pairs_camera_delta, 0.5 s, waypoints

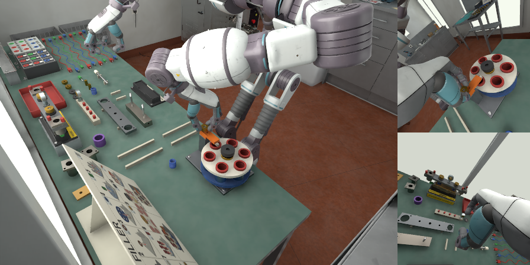R -356 -310 1027, -3 74 67, -92 24 -32, 26, tips 24 26 134, 25 90 136, 9 54 93. L 19 -24 896, 1 73 68, -97 16 -16, 16, tips 24 -39 153, 34 -76 154, 8 -76 154. Base. Camera 710, 3 -74 -67

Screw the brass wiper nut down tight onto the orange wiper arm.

R: position x=+0 y=+0 z=+1 grip=-1 thumb thumb_x=+0 thumb_y=+0 thumb_z=+0 index index_x=+0 index_y=+0 index_z=-1 middle middle_x=+0 middle_y=+0 middle_z=+0 | L: position x=+2 y=-1 z=+0 rotation rx=-0.8 ry=+13.3 rz=+11.5 grip=-15 thumb thumb_x=-1 thumb_y=-32 thumb_z=-13 index index_x=-3 index_y=+16 index_z=-6 middle middle_x=+0 middle_y=+13 middle_z=-6 | base forward=+0 left=+0 turn_left=+0.0
